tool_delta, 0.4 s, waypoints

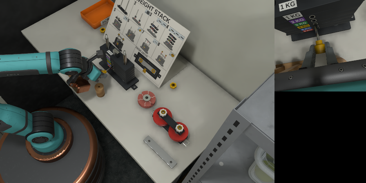R -160 926 657, 40 84 36, 67 0 -74, 24. Camera 1001, 0 85 52, 100 0 0

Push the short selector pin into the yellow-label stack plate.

R528500518500501500486
